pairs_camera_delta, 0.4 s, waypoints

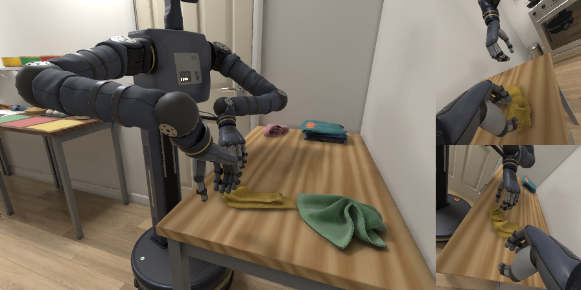R -14 104 545, 1 95 32, 60 -27 75, 34, tips 15 22 124, 21 71 125, 4 72 125, -13 72 122, -28 74 109. L 31 73 759, 6 99 11, -14 -10 99, 36, tips 15 -23 124, 21 -74 125, 4 -75 125, -13 -75 122, -28 -77 109. Base. Camera 1172, -2 -95 -32

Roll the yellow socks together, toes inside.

R: position x=+0 y=+0 z=+0 grip=+1 thumb thumb_x=+0 thumb_y=+0 thumb_z=+0 index index_x=+0 index_y=+0 index_z=+0 middle middle_x=+0 middle_y=+0 middle_z=+0 ring ring_x=+0 ring_y=+0 ring_z=+0 little little_x=+0 little_y=+0 little_z=+0 | L: position x=+3 y=+14 z=+1 rotation rx=+5.9 ry=+3.3 rz=+1.9 grip=-8 thumb thumb_x=+0 thumb_y=-4 thumb_z=-1 index index_x=+0 index_y=+3 index_z=-1 middle middle_x=+0 middle_y=+2 middle_z=+0 ring ring_x=+0 ring_y=+6 ring_z=+0 little little_x=+0 little_y=+6 little_z=+0 | base forward=+0 left=+0 turn_left=+0.0
